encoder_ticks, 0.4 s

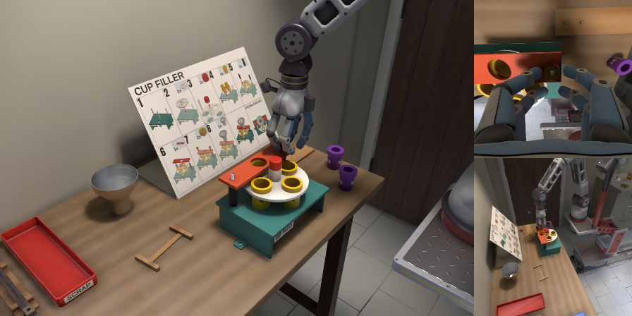R joints -20 15 122 0 44 110, 704 150 160, 0 0 -100, 0 -100 0, 32, tips 17 -25 147, 18 24 146, -18 16 145, -18 -16 144. Torso joints 374. Base. Camera 236 836 657, 57 -61 -55, -74 -68 -1
1817,2213,3431,2044,2547,3303,32,17,-25,147,18,24,146,-18,16,145,-18,-16,144,374,0,0,2048

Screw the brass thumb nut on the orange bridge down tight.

1840,2217,3425,2042,2549,2668,31,18,-24,146,18,24,146,-18,23,146,-18,-23,146,374,0,0,2048
